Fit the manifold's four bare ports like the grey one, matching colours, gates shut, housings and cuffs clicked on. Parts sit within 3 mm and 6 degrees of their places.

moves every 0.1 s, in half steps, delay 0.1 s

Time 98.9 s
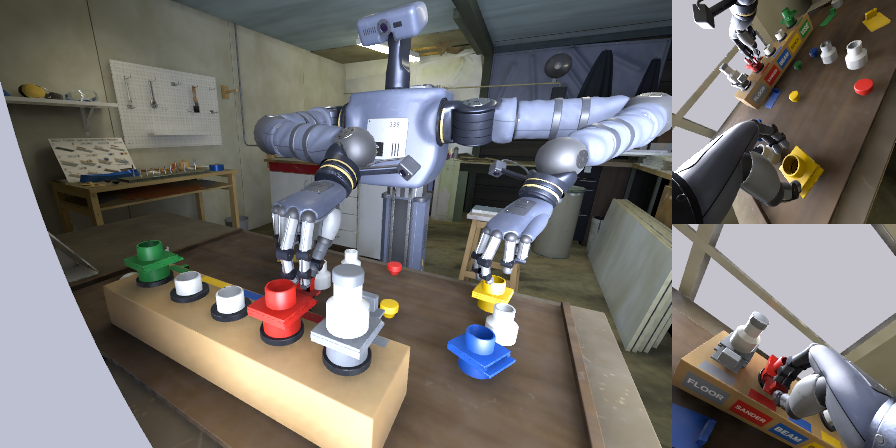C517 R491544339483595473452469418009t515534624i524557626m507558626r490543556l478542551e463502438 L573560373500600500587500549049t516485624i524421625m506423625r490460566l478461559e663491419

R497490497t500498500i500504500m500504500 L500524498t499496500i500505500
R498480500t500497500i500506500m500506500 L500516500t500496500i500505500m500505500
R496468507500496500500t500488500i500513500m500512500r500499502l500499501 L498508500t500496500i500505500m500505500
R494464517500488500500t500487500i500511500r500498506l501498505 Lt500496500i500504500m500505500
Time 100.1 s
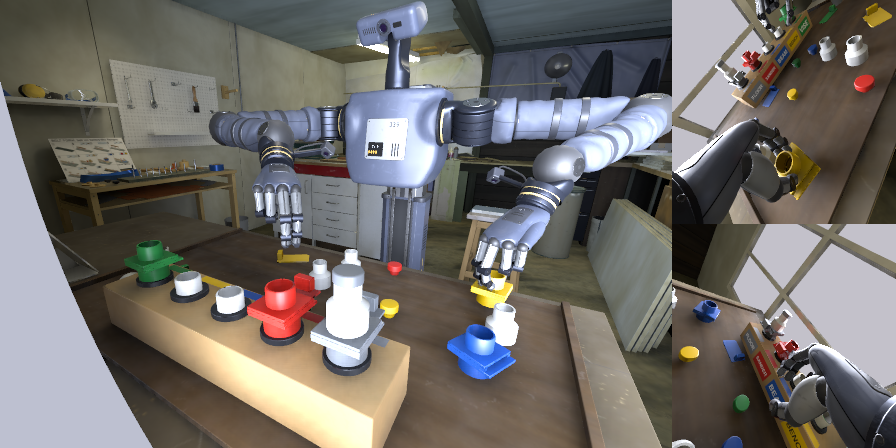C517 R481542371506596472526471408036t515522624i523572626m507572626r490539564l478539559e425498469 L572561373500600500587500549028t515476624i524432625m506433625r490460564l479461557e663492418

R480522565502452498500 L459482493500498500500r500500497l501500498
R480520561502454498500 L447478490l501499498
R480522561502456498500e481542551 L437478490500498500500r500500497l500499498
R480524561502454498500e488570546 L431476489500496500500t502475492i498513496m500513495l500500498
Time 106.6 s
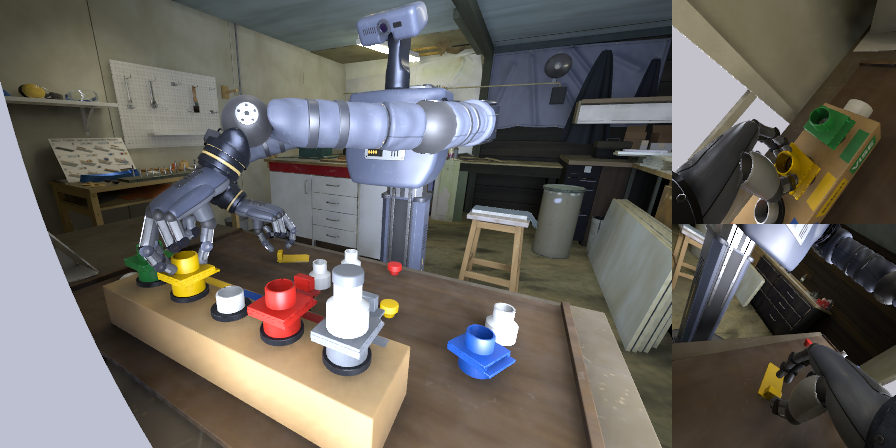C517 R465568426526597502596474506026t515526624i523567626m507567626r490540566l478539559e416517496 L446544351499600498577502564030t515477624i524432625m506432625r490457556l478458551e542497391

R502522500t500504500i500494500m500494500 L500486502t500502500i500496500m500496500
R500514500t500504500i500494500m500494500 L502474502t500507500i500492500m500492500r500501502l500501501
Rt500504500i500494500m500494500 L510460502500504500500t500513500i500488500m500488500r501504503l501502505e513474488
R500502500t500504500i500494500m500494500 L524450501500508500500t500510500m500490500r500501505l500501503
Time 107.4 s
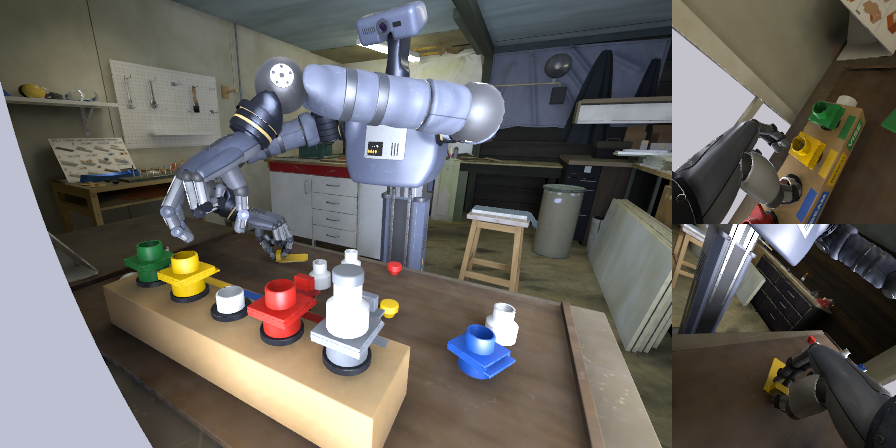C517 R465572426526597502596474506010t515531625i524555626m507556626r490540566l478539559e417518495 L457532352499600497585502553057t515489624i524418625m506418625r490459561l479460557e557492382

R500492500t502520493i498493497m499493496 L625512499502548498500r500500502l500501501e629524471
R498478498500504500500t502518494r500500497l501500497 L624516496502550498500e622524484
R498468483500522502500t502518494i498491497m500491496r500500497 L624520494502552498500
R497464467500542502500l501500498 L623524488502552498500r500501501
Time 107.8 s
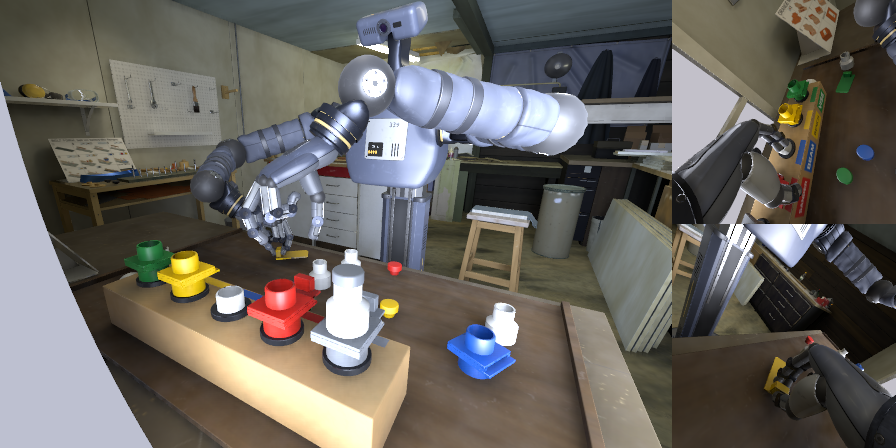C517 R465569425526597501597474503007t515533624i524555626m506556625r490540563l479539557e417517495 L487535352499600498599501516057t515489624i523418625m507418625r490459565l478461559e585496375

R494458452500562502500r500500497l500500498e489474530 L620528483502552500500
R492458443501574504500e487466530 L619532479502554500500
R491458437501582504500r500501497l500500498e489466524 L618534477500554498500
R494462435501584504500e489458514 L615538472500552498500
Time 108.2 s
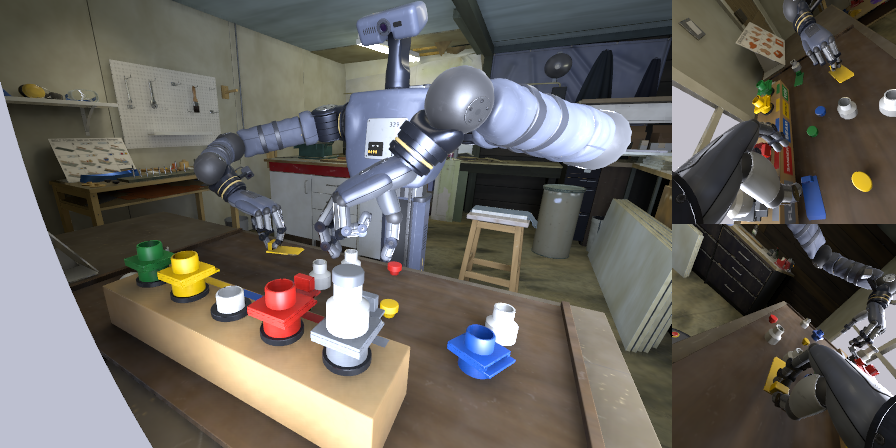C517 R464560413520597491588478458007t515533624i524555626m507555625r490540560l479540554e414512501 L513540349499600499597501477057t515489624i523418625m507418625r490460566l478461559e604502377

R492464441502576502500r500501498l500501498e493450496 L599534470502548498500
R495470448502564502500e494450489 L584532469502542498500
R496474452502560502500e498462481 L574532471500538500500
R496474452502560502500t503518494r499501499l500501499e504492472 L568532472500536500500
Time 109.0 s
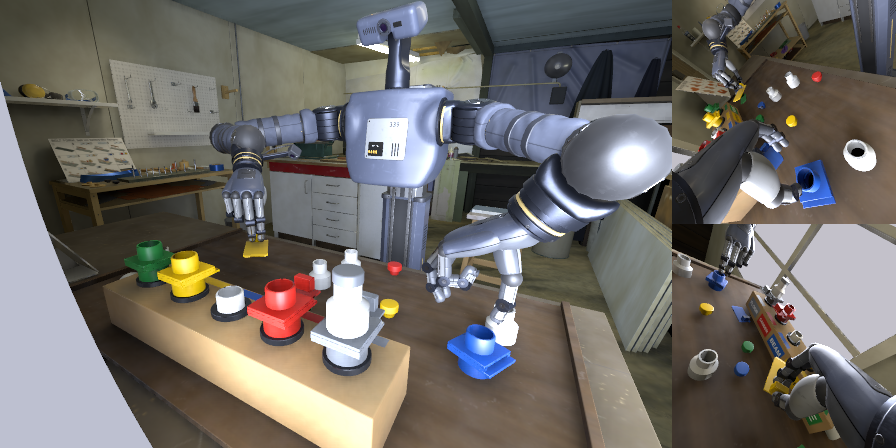C517 R461548391503598482518482403007t515533624i524555626m507555625r490542557l478541552e415505493 L545553338499600500570501429057t515489624i523418625m507418625r490460566l478461559e608506378

R494474435504578501500 L517516489500510498500
R495482448502564500500 L508508493498504500500
R496490464502546500500 L500504498
R496496479502530500500
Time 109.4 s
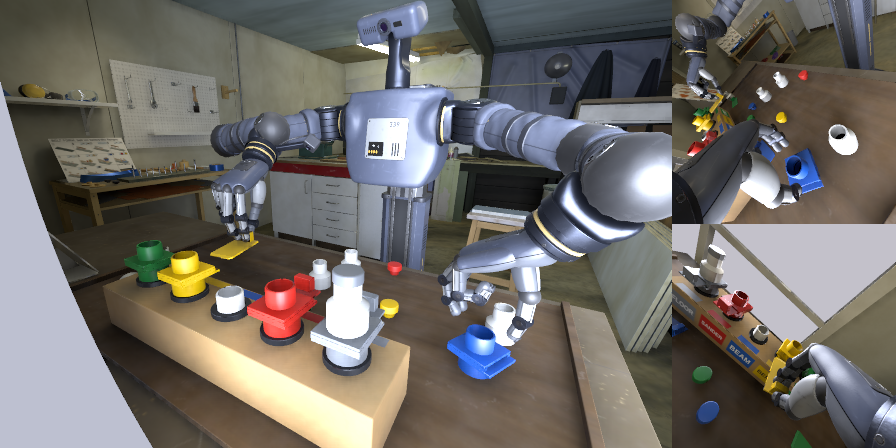C517 R460542377494599485461484409007t515533624i524555626m507555625r490543556l478542551e423506474 L550557335499600500563500423057t515489624i523418625m507418625r490460566l478461559e605507378

R498502489502518500500
R499504494
R500504498m499492497
hold
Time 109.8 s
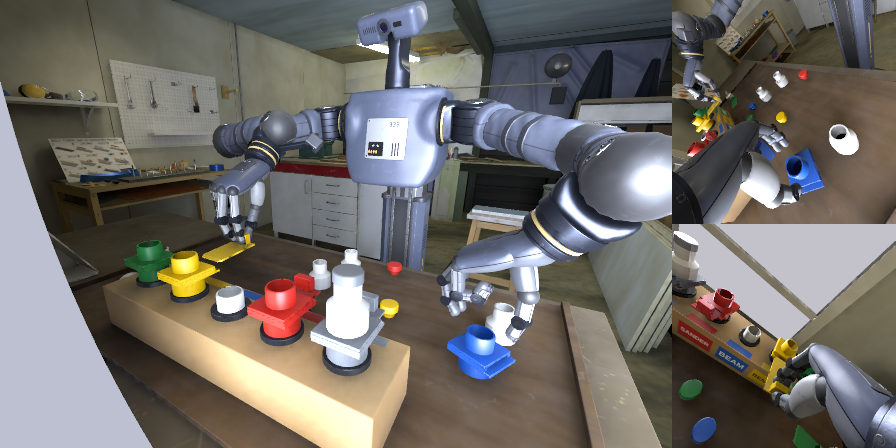C517 R459543375493599487451485414007t515533624i524555626m507555625r490543556l478542551e427506468 L549557335499600500563500423057t515489624i523418625m507418625r490460566l478461559e605507378

hold
hold
R498500500498502500500
R497504497496502499500
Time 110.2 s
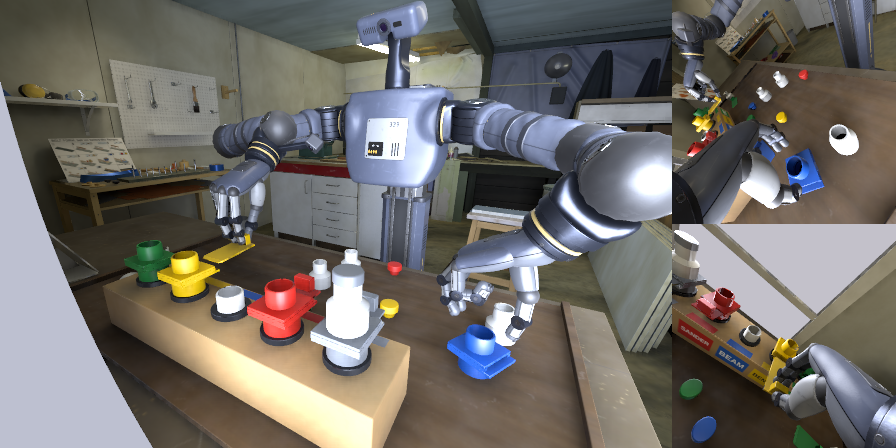C517 R459543375493599487451485414007t515533624i524555626m507555626r490543556l478542551e427506468 L549557335499600500563500423057t515489624i523418625m507418625r490460566l478461559e605507378

R495506497494502499500
R493508496495502497500
R495506497496502499500
R495506495e500496498
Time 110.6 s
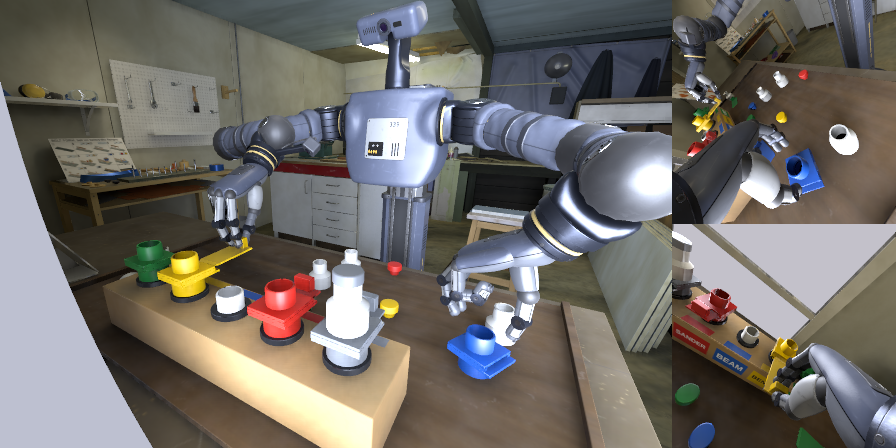C517 R458544374494599484450483415007t515533624i524555626m507555626r490543556l478542551e426508469 L549557335499600500563500423057t515489624i523418625m507418625r490460566l478461559e605507378

R497504493500500500500
R496500491
R494500490
R494500490
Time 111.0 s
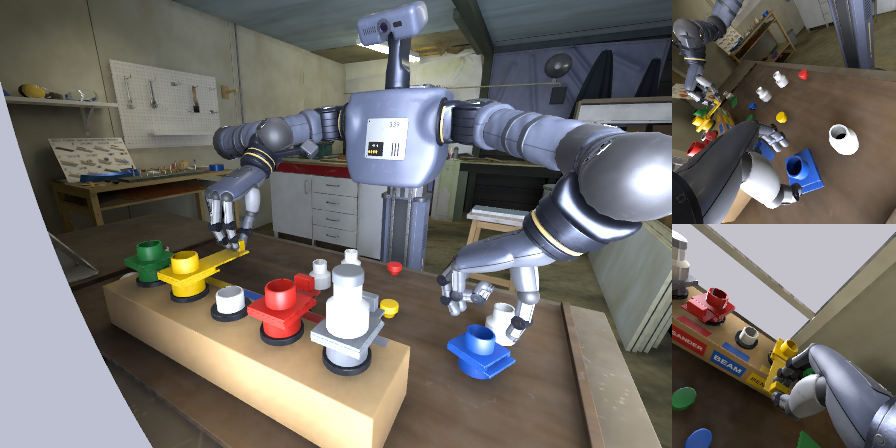C517 R457545372494598483449483416007t516533624i524555626m507555626r490543556l478542551e427507468 L549557335499600500563500423057t515489624i523418625m507418625r490460566l478461559e605507378

R494500490
R494500490
R496500491
R496500491498500502500
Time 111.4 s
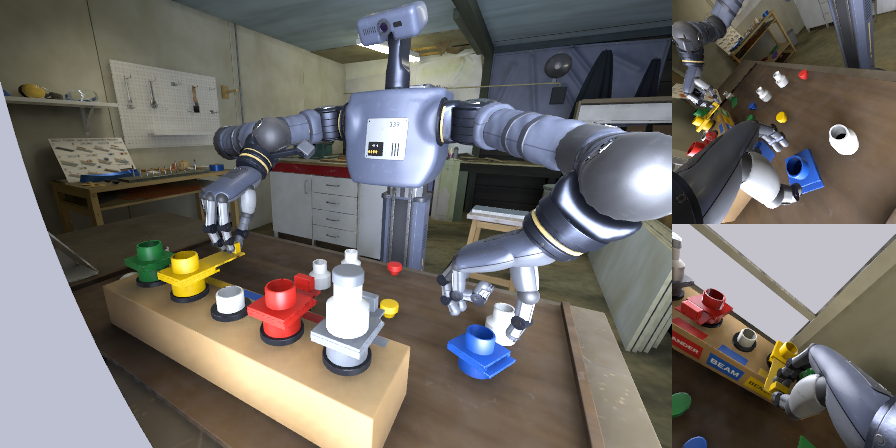C517 R456545370494598483449483416007t516533624i524554626m507555626r490543556l478542551e427507468 L549557335499600500563500423057t515489624i523418625m507418625r490460566l478461559e605507378

R494500490496500501500
R495500493495500503500
R495500493495500503500
R495500493495500503500
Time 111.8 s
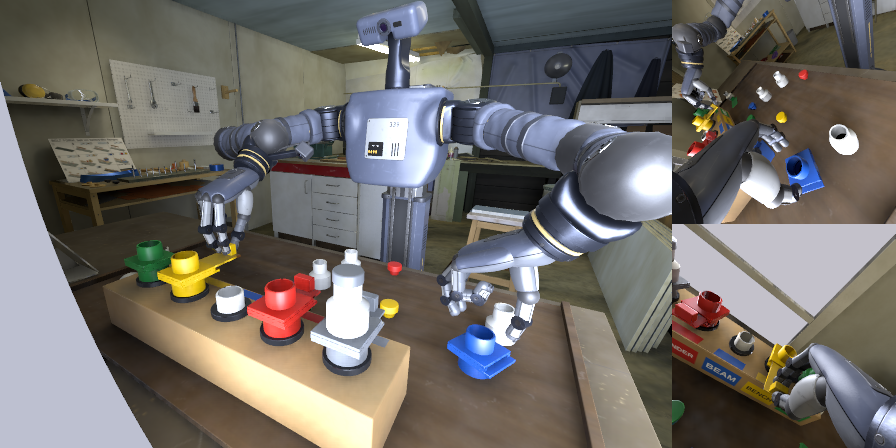C517 R455545368492598481450479416007t516533624i524555626m507555626r490543556l478542551e428508467 L549557335499600500563500423057t515489624i523418625m507418625r490460566l478461559e605507378

R495500493495500503500
R496500491495500503500
R494500490495502503500
R495500493493502503500
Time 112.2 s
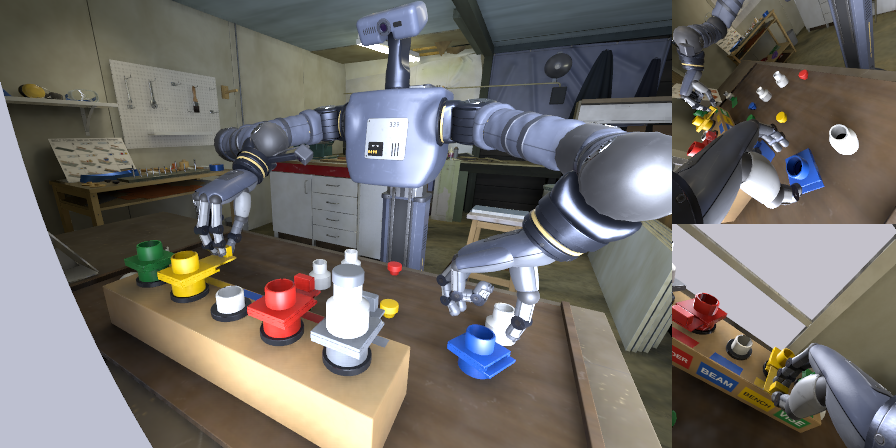C517 R454545366490597478450476417007t516533624i524555626m507555626r490543556l478542551e428508467 L549557335499600500563500423057t515489624i523418625m507418625r490460566l478461559e605507378

R495500493493500503500
R495500493495500503500
R493500492495500503500
R494500490495500503500
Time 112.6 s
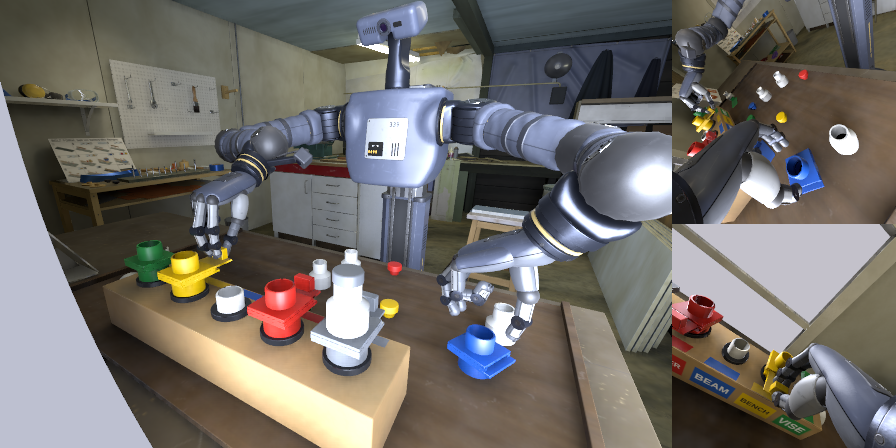C517 R453545364488596474450472418007t515533624i524555626m507555626r490543556l478542551e428509467 L549557335499600500563500423057t515489624i523418625m507418625r490460566l478461559e605507378

R494498490495500503500
R494498490
R496500491
R495500493
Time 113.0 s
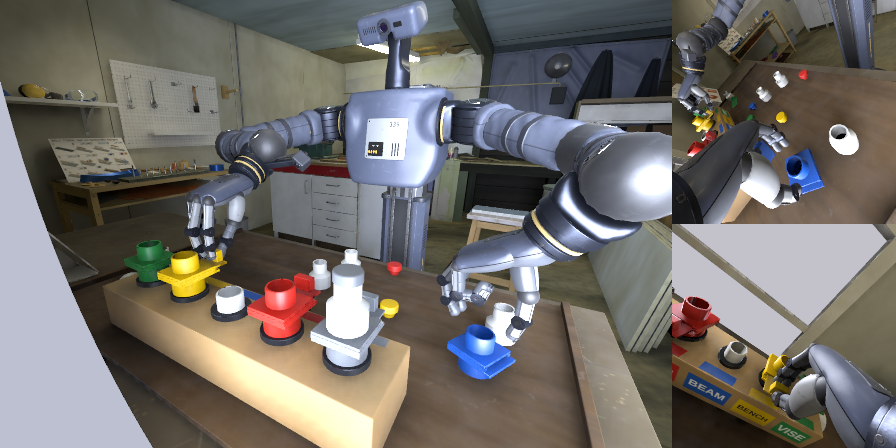C517 R451545362486595472451469419007t515533624i524555626m507555626r490543556l478542551e429510466 L549557335499600500563500423057t515489624i523418625m507418625r490460566l478461559e605507378

hold
hold
Rt503518494 L500502500t500499500i500501500m500501500
R498498498t502509497i499496498m499496498 L500512500t500494500i500505500m500505500
Rt500499500i500501500m500501500 L502522500
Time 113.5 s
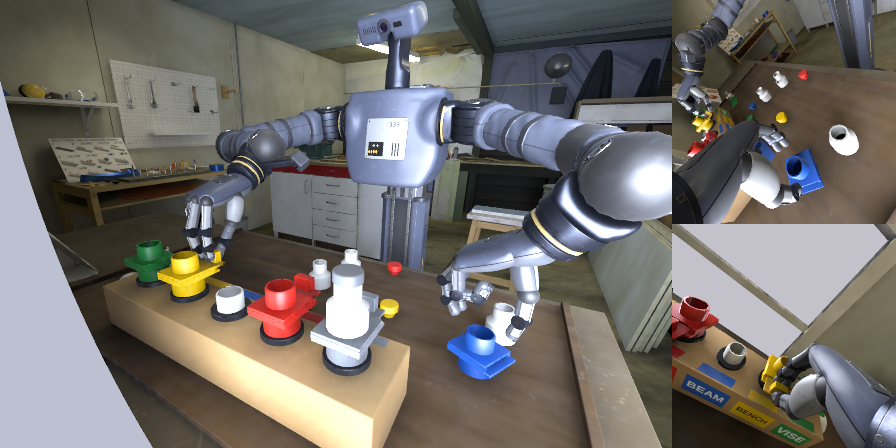C517 R451545361486595472451469419007t515533624i524555626m507555626r490543556l478542551e429510466 L549557335499600500563500423057t515489624i523418625m507418625r490460566l478461559e605507378

Rt500499500i500502500m500502500 L500528500i500505500m500505500
R500496500t500498500i500503500m500503500 L500528498t500496500i500505500m500505500
R500488500t500498500i500504500m500504500 L500524500t500496500m500505500
R498476502t500493500i500511500m500511500r500498502l501499502e496482499 L500516500i500505500m500505500
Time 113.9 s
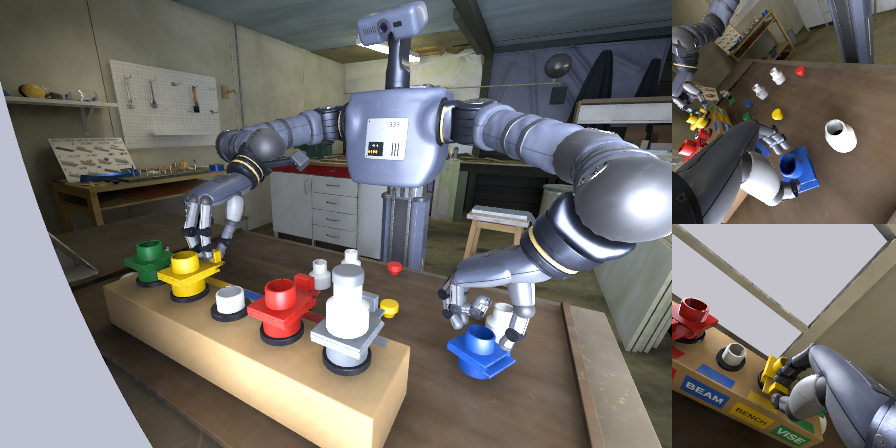C517 R451545361486595471451468419012t515530625i524557626m507557626r490543556l478542551e429510466 L550562335499600500563500423045t515483624i523424625m507424625r490460566l478461559e605509378

R494464507502494498500t500488500i500515500m500514500r500499504l500499502e488474510 Lt500496500i500504500m500505500
R486460517504484499500t500491500i500512500r500498507l501498505e476472527 L500502500t500496500i500504500m500505500
R465478539509464498500t500498500l500499503 Lt500496500i500504500m500505500
R448500558513448497500i500501500r500500504l501499505 Lt500496500i500504500m500505500
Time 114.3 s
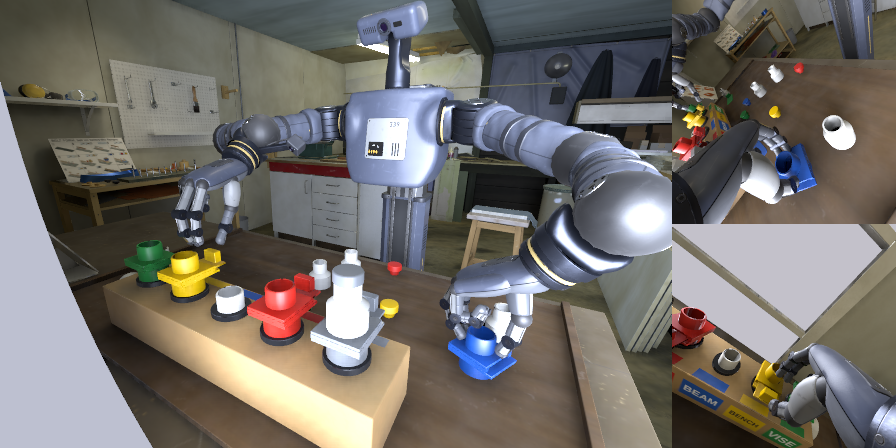C517 R450538363488595472455470416036t515520625i524571626m507571626r490542560l478541553e426505468 L550564335499600500563500423034t515479624i523429625m507430625r490460566l478461559e604510378

R438518568515438495500r500500502l501499504 Lt500501500i500504500m500499500
R438526568515436497500r500500502e462484588 L500498502i500505500
R441532565515438499500e474486570 L500490500t500495499i500501500m499503499
R446534562514442501500r500500501l500500501e485500550 L500480500t501481496i499506498m499509497r500500498l501499498
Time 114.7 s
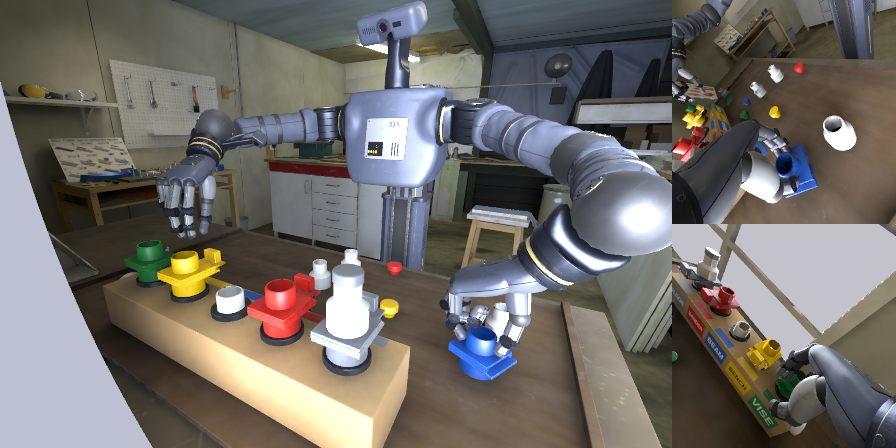C517 R439540375499598479489479403036t515521625i524572626m507572626r490541564l479539558e416502487 L550564335499600500563500423032t515479625i524433625m507431625r490460566l478461559e604510378

R445540564514440503500r500499501e491514531 L492468507500490500500t501479495i499506498m499510497r500500497
R442548567513436505500 L476450517500474500500i499508497l501500497
R442554567513434507500 L455436527502458500500t502479494i499510497m500511496r500500497l500500498
R447556564511438506500 L435430533502442500500t502476493i498512497m500513496r500500497l500500498e540480507
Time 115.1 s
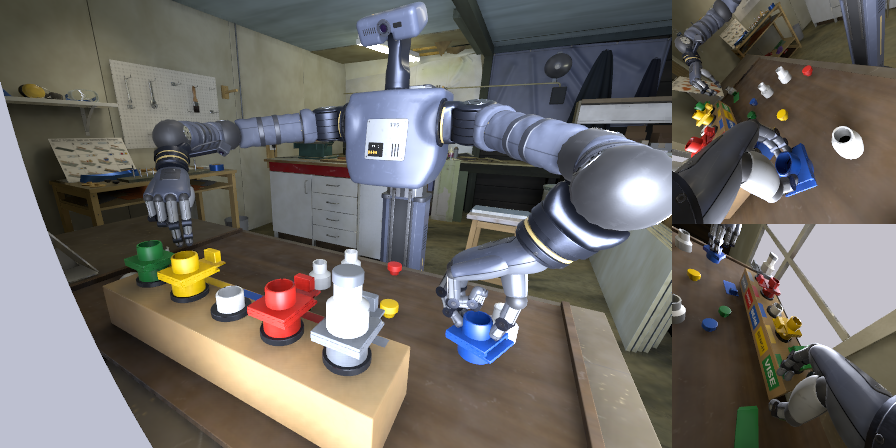C517 R427548389504599490532490406036t515521625i524572626m507572626r490540566l479539560e414504495 L548559336500600500568500426029t515476624i524433625m506433625r490460564l479460557e608509379

R457556554509448506500 L421432532500432500500t503472491i498513496m500514495r500500497l500500498e534474505
R471550537505464505500 L412436528500428500500t503469489i498515495m500515494r500500497l501499498
R483538521503478505500 L407442525500426500500t504466487i498517494m500517493l500499498
R492524508 L402446519502424500500r500499497l500499498
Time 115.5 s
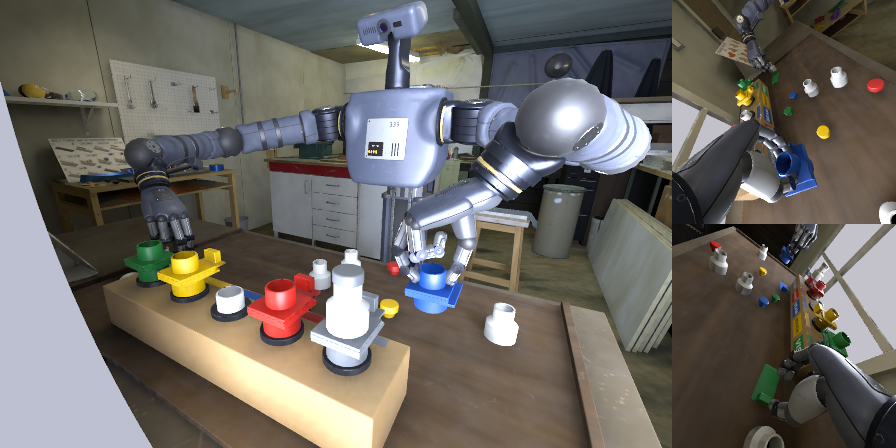C517 R416561402502600499569498428036t515521625i524572626m507572626r490540566l479539560e415509494 L531543343500600499595500469028t515476624i524433625m506433625r490460560l479460554e615504379

R498512502 L399450515502424502500l500500498
L396456508500424502500l500499498
Re500500500 L393462503500426500500r499499499e419458484
L388466498500426500500
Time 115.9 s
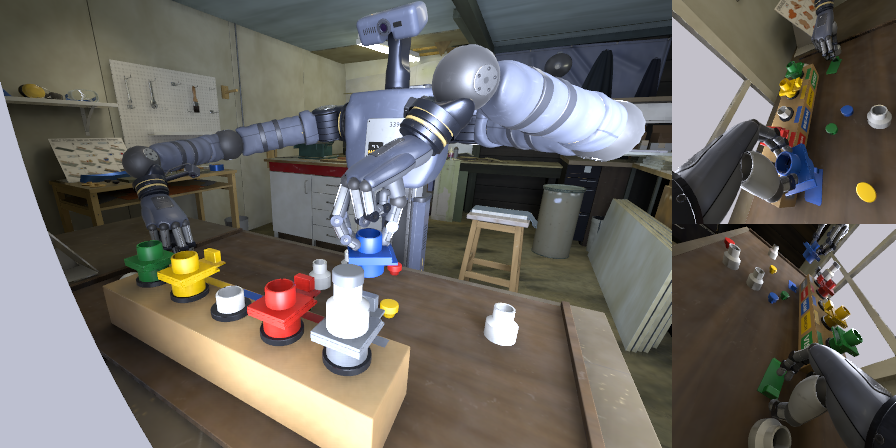C517 R415565403500600500572500431036t515521625i524572626m507572626r490540566l479539560e415510493 L509532346500600500597500524027t515475624i524434625m507433625r491459557l479459552e606498377

L387474492498426500500
L386484487498428500500r500498499
L389498484498430500500
L394516479500436500500
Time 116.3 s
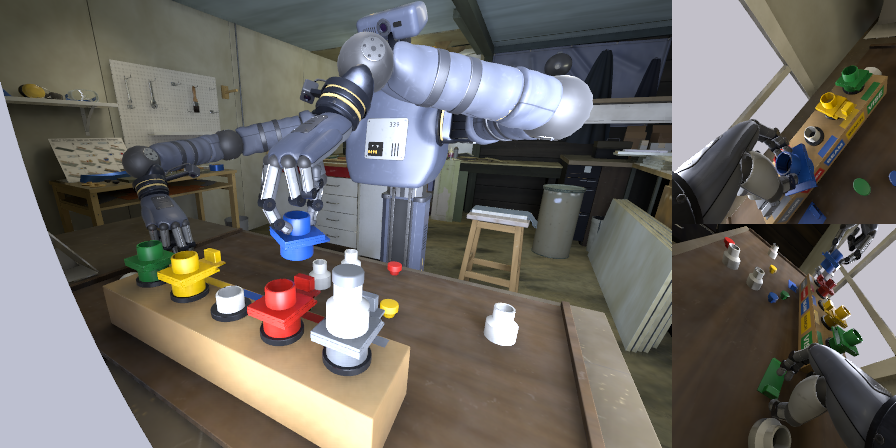C517 R415565403500600500572500431036t515521625i524572626m507572626r490540566l479539560e415510493 L488527345500600500575500566027t515475624i524434625m507433625r490458557l478458551e581490376

L414532481500448500500
L446542486498466500500
L475540491498482500500
L495530495
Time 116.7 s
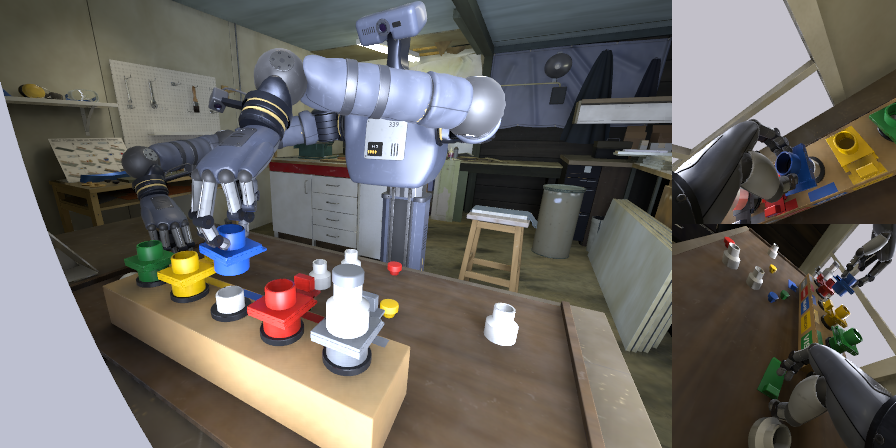C517 R415565403500600500572500431036t515521625i524572626m507572626r490540566l479539560e415510493 L467531341499600500542500591027t515475624i524434625m507433625r490457556l478458551e556490383

L500516498
hold
L500502500
hold
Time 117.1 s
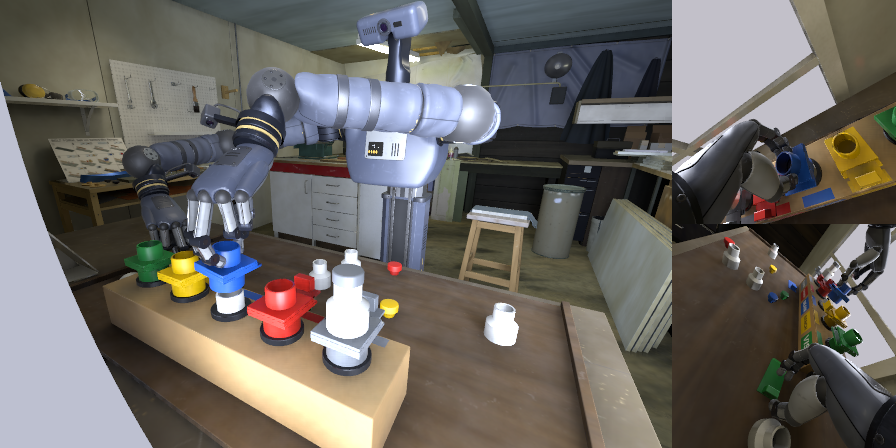C517 R415565403500600500572500431036t515521625i524572626m507572626r490540566l479539560e415510493 L465536340499600499538501593027t515475624i524434625m507433625r490457556l478458551e554492384

hold
hold
L500500500500500498500
L498504502494496490500e483490511
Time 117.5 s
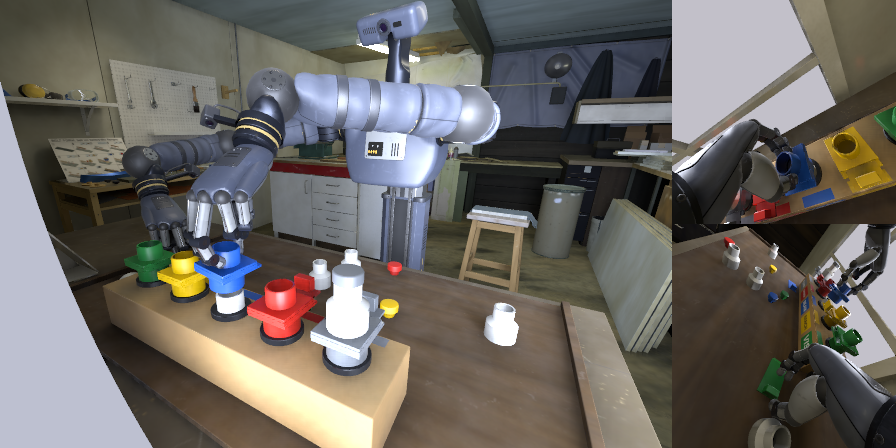C517 R415565403500600500572500431036t515521625i524572626m507572626r490540566l479539560e415510493 L465536340500600499538501593027t515475624i524434625m507433625r490457556l478458551e554492384

L498508502487492483500
L498510502490492488500
L500510502
L502510498498500500500
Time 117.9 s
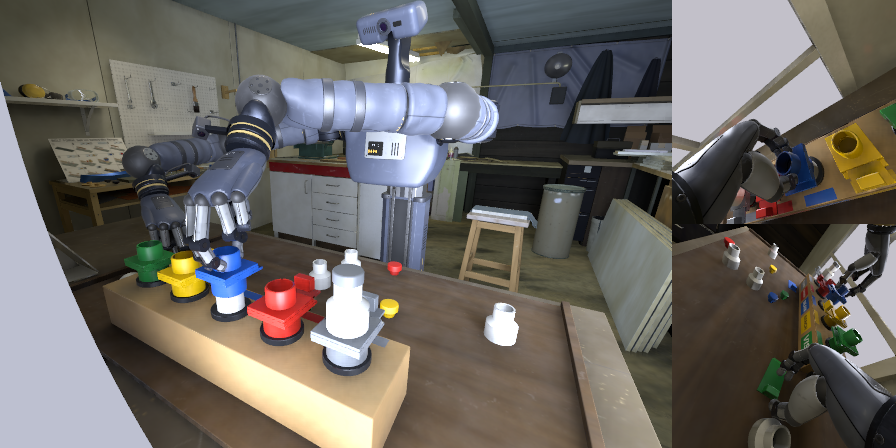C517 R415565403500600500572500431036t515521625i524572626m507572626r490540566l479539560e416510493 L465538340508599494534503594027t515475624i524434625m507433625r490457556l478458551e549491386

L502510498
L500510500500500500500t505467487
R500500502 L500512502
L500512502
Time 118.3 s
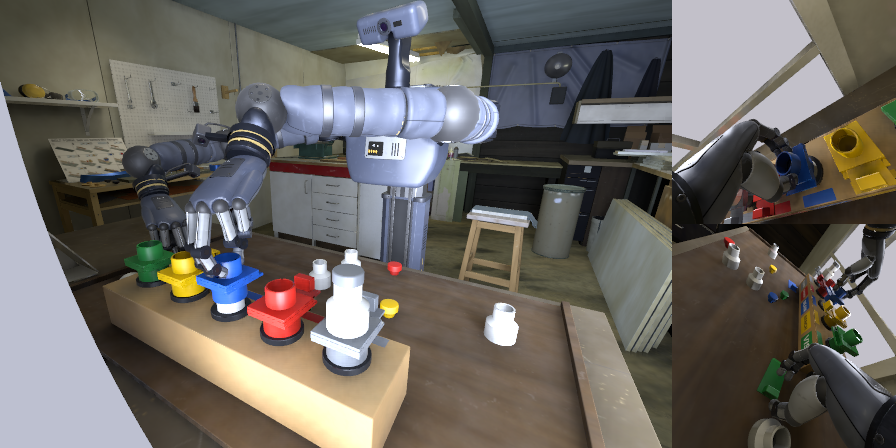C517 R415565403500600500572500431036t515521625i524572626m507572626r490540566l479539560e416510493 L465540340508599493534503594027t516475624i524434625m507433625r490457556l478458551e549492386

L500510500
L500510498
L502510500
hold
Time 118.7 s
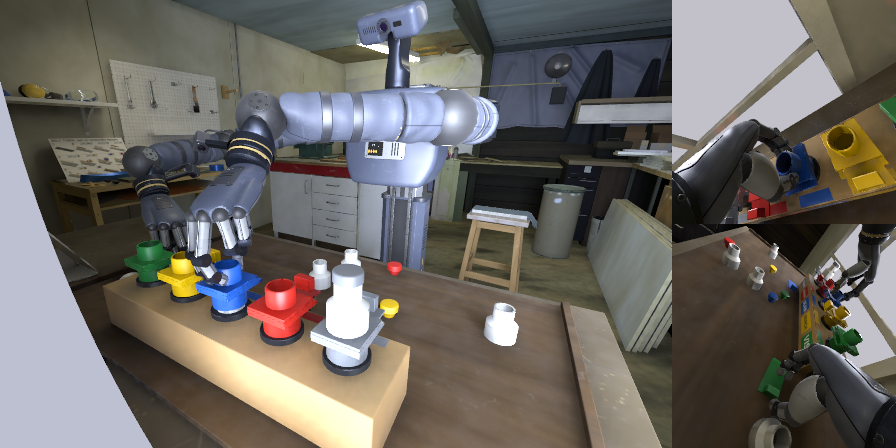C517 R415565403500600500572500431036t515521625i524572626m507572626r490540566l479539560e415510493 L465543340508599493534503594027t517475624i524433625m507433625r490457556l478458551e548494387

hold
L500500500
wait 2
L500500500500504500500
L500502500500510500500
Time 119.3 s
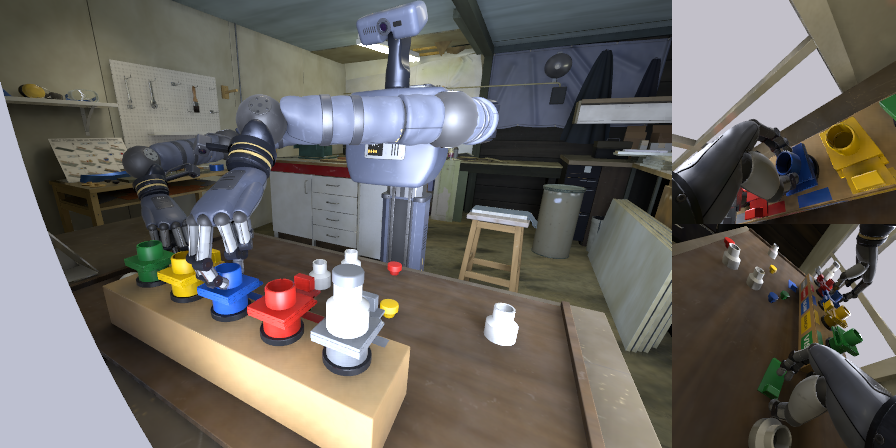C517 R415565403500600500572500431036t515521625i524572626m507572626r490540566l479539560e415510493 L465544340508599493534503594027t517475624i524433625m507433625r490457556l478458551e549494386

L502510500
L502520500
L500530500
L500538500
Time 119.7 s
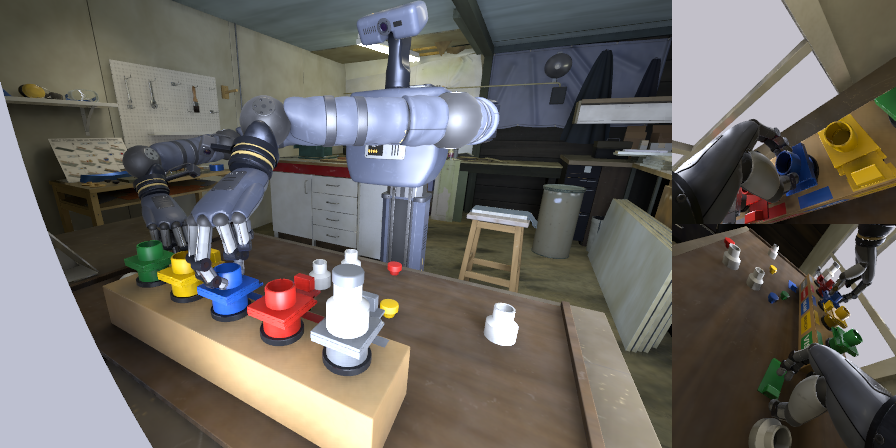C517 R415564404500600500572500431036t515521625i524572626m507572626r490540566l479539560e416510493 L465544340508599492538504592027t517475624i525433625m507433625r490457556l478458551e550495386

L500548498t502466487i497516495
L500554498
L500556498
hold
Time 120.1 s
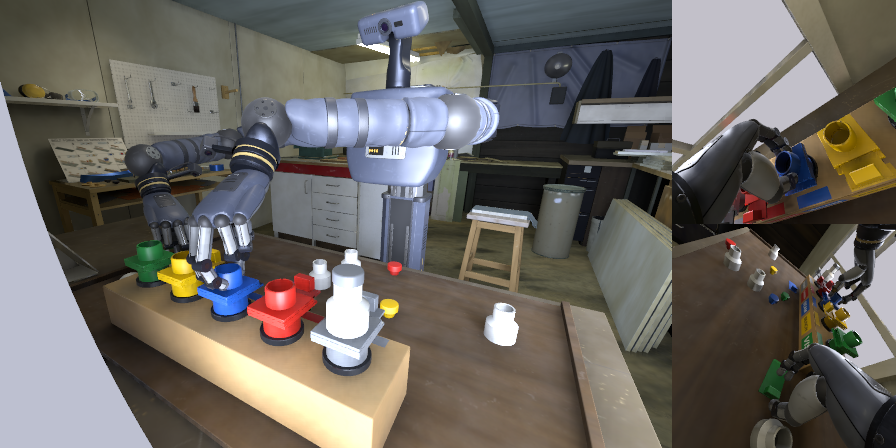C517 R415564404500600499572500431036t515521625i524572626m507572626r490540566l479539560e416510493 L465544340507599492538505592027t516475623i524433625m506433625r490457556l478458551e549496386

L500542498
L500526498e500502498
L500512498e500496498
L500500498e502494498
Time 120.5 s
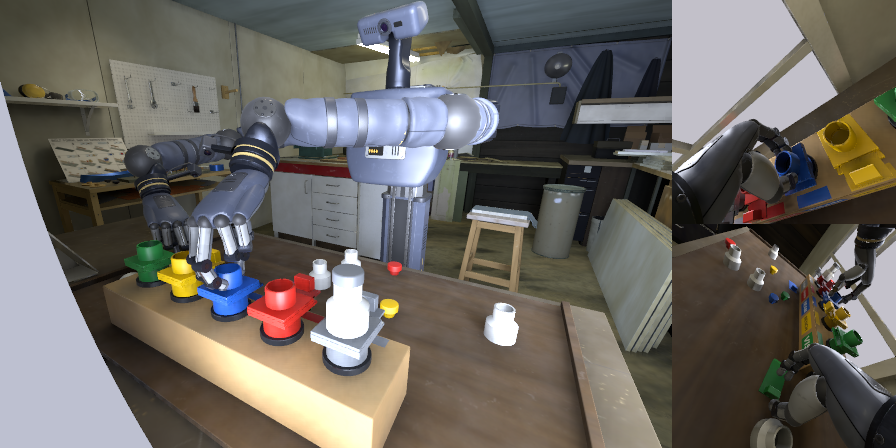C517 R415564404500600500572500431036t515521625i524572626m507572626r490540566l479539560e416510493 L465544340507599493538504593027t516475623i524433625m506433625r490457556l478458551e549495386

L500498500
hold
hold
hold
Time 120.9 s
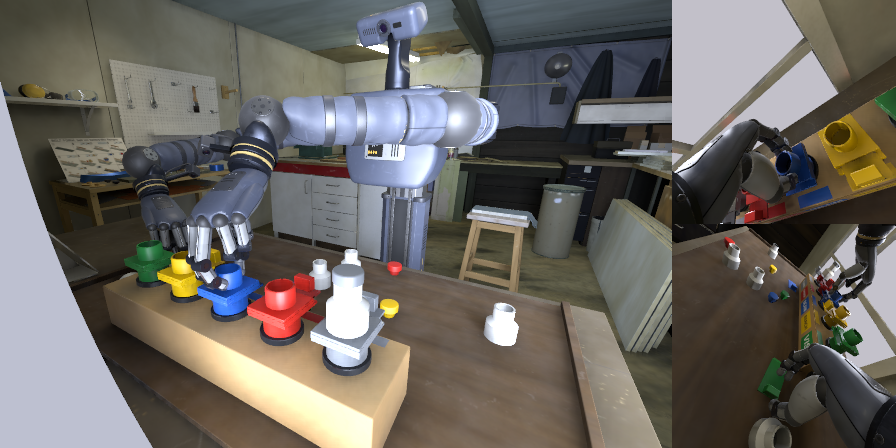C517 R415565403500600500572500431036t515521625i524572626m507572626r490540566l479539560e415510493 L465544340508599493538503593027t516475624i524433625m506433625r490457556l478458551e550494386

R500512500t500504500i500495500m499495500 L500498500t502473491i498513496m499513495
R500522500t500506500i500493500m499493500 Lt501489498i499505499m500505499
R500526500m499493499 Lt500501500i500499500m500499500
R502526500t500505500i499493500m500493499 L500496500t500502500i500498500m501498500
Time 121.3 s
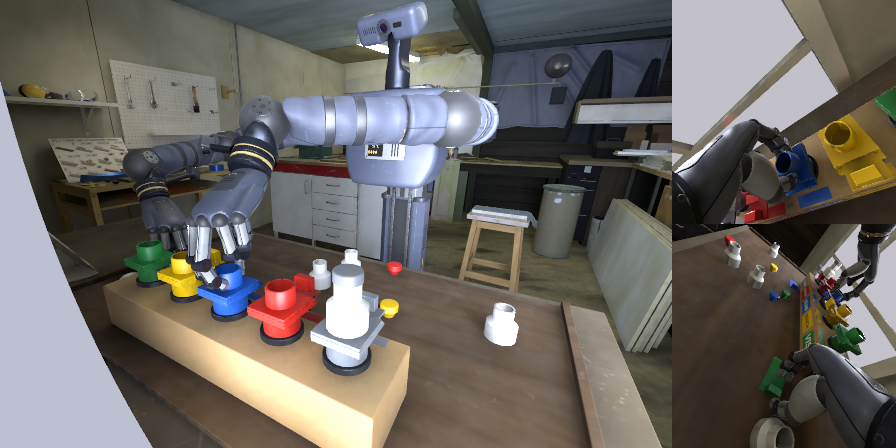C517 R415567403500600500572500431029t515524625i524568626m506568626r490540566l479539560e416511493 L465544340508599493538503592028t516476624i524433625m506433625r490457556l478458551e550494386

R502522500t500505500i500493500m500494500 L502486500t500502500i500497500m500497500
R500516500t500505500i500493500m500495500 L502472500t500503500i500496500m500496500
Rt500505500i500493500m500495500 L511460505500494500500t500506500i500493500m500493500r500500503l500501503
R502502500t500505500i500493500m500494500 L524458511500486500500r500501504
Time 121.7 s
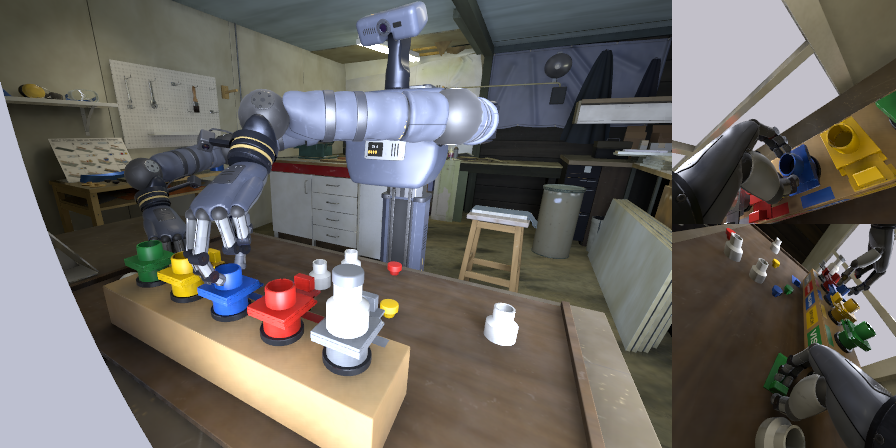C517 R415571403500600500572500431016t515530625i524561626m506561626r490540566l479539560e416513492 L465542340508599493538503592034t516479624i524430625m506430625r490457556l478458551e550493386

Rt499505500i500493500m500495500 L553466522502466502500t499503500r500502507l501502506
Rt500501500i499498499m500494500 L579478532503446503500r500501504e541480480
Rt500509497i498494497m500497498 L596494531503430503500r500500503l500500503e541488482
R500500500t501516494i498492496m500495496r500500497l500500497 L597506525501420504500r500500502l500500502e532502486
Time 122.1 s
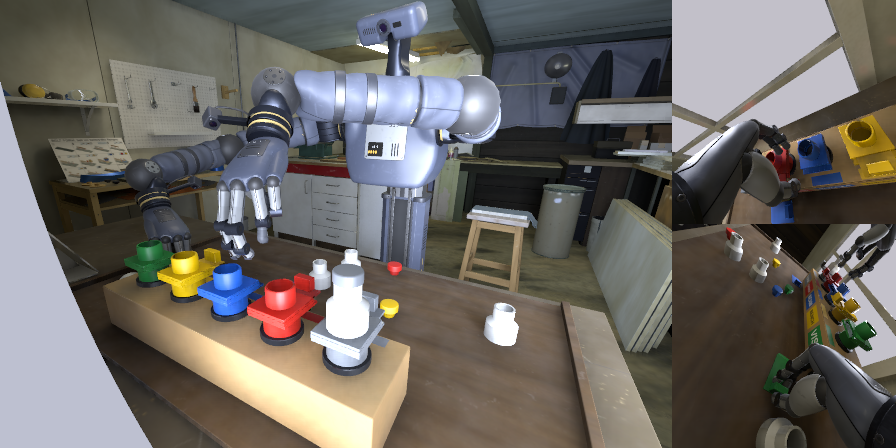C517 R415572403500600500572500431009t515532626i525555627m506556626r490540566l479539560e416513492 L476534344508600496515503599045t515484624i524424625m506423625r490459562l479461557e556489383

R500492500t503523492i498492496m499494495l501500497 L593522516501414504500l500500502e523516491
R502480500500502500500i499494496r500500497 L587534505501412504500e511508494
R517468508500516500500t505521494i499494497r500500497l501501497 L577552494501412504500r500501501e502490500
R534458512500532500500e482472553 L567564486499416504500r500501501e491486504
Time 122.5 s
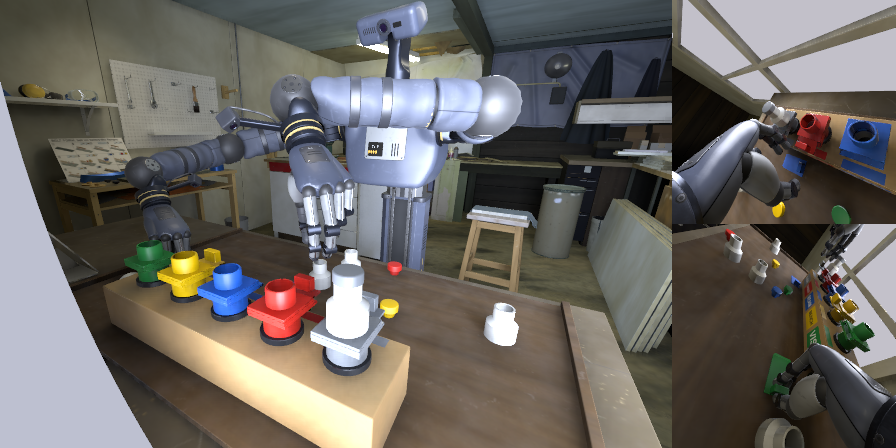C517 R415570403500600500572500431007t513532625i523552626m506556625r490540563l479539557e416512493 L493536348504600500462502592045t515484624i524424625m506423625r490459564l478461559e562490380

R548450513500548500500i497490496r500500497l500500498 L550576478500426502500e478510507
R558444507498560500500m500491496r500500497l500500498 L532584474500440502500r500501501e474540509
R557448494498564498500 L519578480498462502500r500500501e476544507
R553450483498564498500 L508558490498482500500e484536507
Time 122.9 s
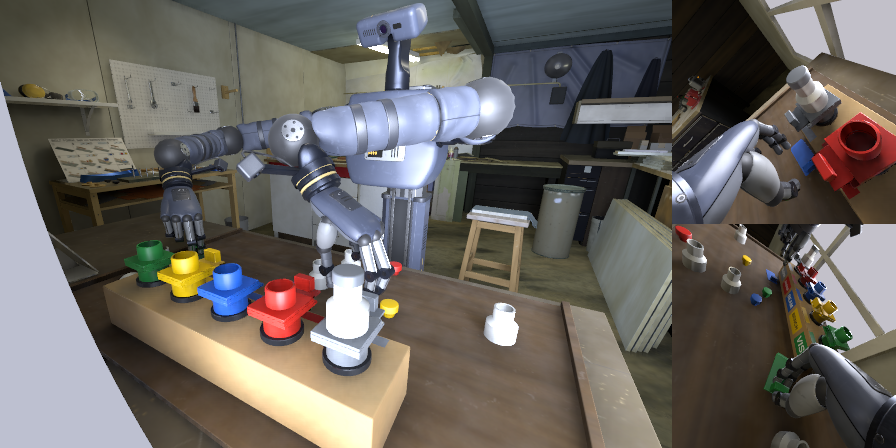C517 R424560406499600500545500411007t515534625i524555626m506557625r490540560l479540554e412506505 L506553344501600501414500552045t515484624i524424625m506423625r490460565l478461559e559492381

R551454474498566498500m499492496r500501498l500501498e501496486 L503544495500492500500e489528506
R543450460498572500500e507518459 L500528498
R536452447498576500500e513514429 L500516500
R526460438498570500500r499501499l500501499e519502414
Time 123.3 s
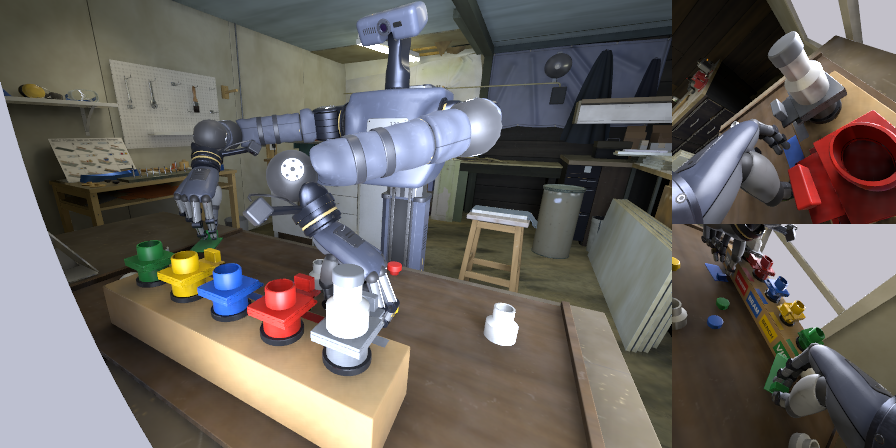C517 R435549400500600499497499400007t515534625i524555626m506556625r490541557l479541552e412503502 L507563343501600500410500543045t515484624i524424625m506423625r490460566l478461559e557498382

R517468440498556500500 L500502498
R510484455500540500500
R505494468500526502500r500502499
R501500484500514502500
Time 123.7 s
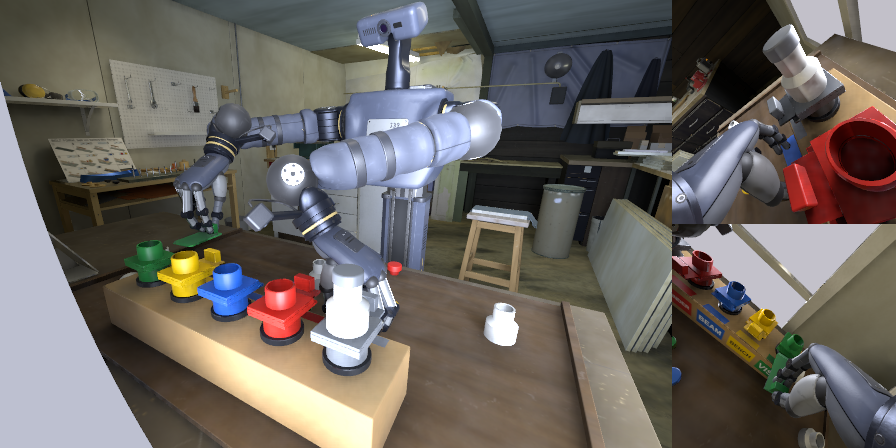C517 R440542388499600498456498410007t515534625i524555626m506556625r490541556l478542551e417503485 L508565342501600500410500544045t515484624i524424625m506423625r490460566l478461559e557499382

R499502494
hold
R500502500500500500500
hold
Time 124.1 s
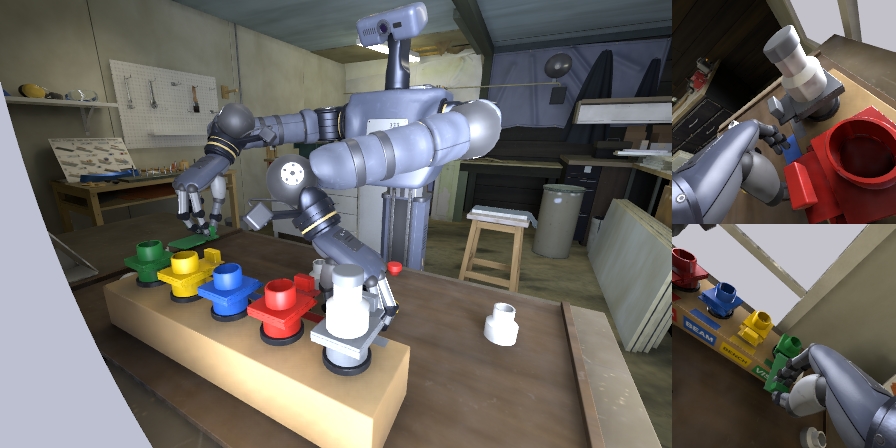C517 R439543386499600498451497413007t515534625i524555626m506556625r490543556l478542551e418503482 L507564342501600500410500544045t515484624i524424625m506423625r490460566l478461559e557499382

hold
R500500500500502500500 Lt500495500i500505500m500505500
R498504498502506498500
R497508493504508499500 L500502500
R495508493502508498500 Lt500496500i499501500m500502499
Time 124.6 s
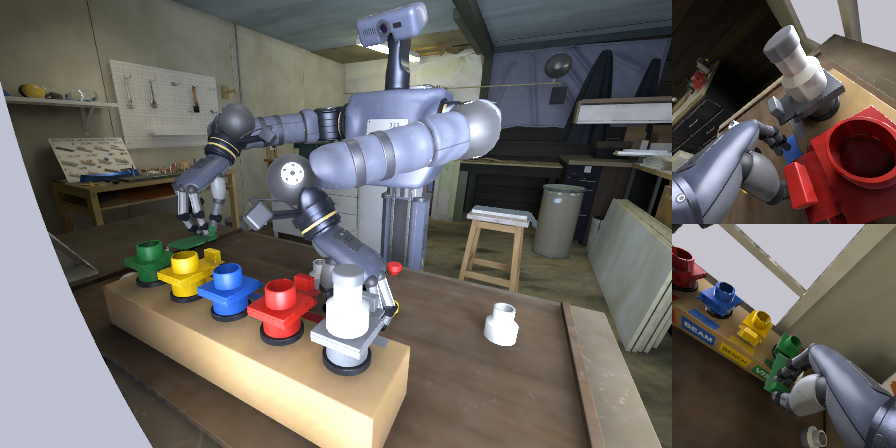C517 R439543386499600498450497414007t515534625i524555626m506556625r490543556l478542551e419503481 L507564342501600500410500544041t515481624i524426625m506426625r490460566l478461559e557499382

R497506493 Lt500499500m500500499
R497506493 Lt500497500i500502500m500502500
R495504493500500500500 Lt500501500i501500500m500499500
R495502493t502519493i497488495m500493497
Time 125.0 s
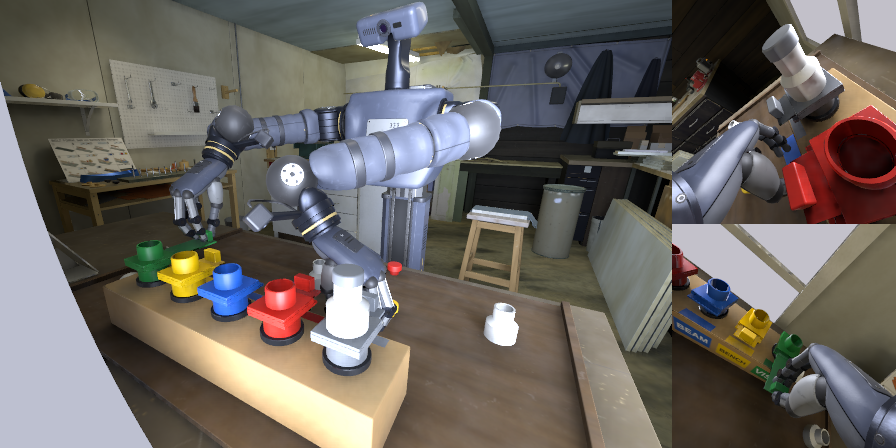C517 R439545384500600499446499416007t515534625i524555626m506556625r490543556l478542551e420504479 L507565342501600500410500544034t515478624i523429625m506429625r490460566l478461559e557499383

R496500491 Lt500501500i500499500m500499500
R496500491
R494500490
R494500490
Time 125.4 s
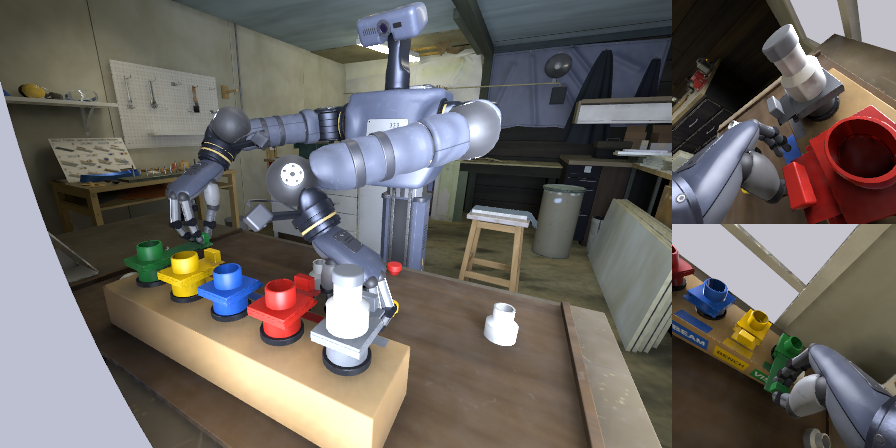C517 R438545382500600500446499416007t515534625i524555626m506556625r490543556l478542551e420504478 L507565342501600500410500544035t515478624i524428625m506428625r490460566l478461559e557499383

R496498491
R495498493497500503500
R495500493493500505500
R495500493490500506500
